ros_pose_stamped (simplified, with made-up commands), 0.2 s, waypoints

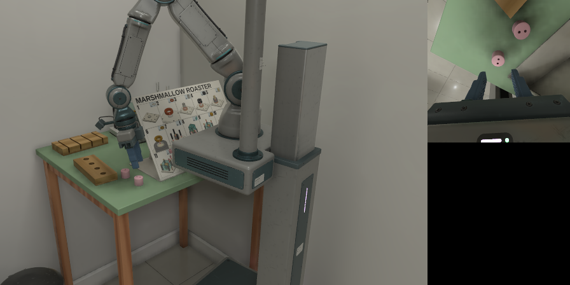R 272 276 85, -17 -12 -98, 58 -81 0, 45. Base. Camera -640 1029 617, 57 -73 -37, -78 -62 2
pose: {position: {x: 0.2720, y: 0.2756, z: 0.0849}, orientation: {x: 0.947, y: 0.304, z: -0.101, w: 0.031}}
gripper: {position: 0.0448}
base: {forward: 0.0000, left: 0.0000, turn_left: 0.000}

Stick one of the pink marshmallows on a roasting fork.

pose: {position: {x: 0.2709, y: 0.2769, z: 0.0589}, orientation: {x: 0.947, y: 0.305, z: -0.099, w: 0.029}}
base: {forward: -0.0001, left: 0.0000, turn_left: 0.000}
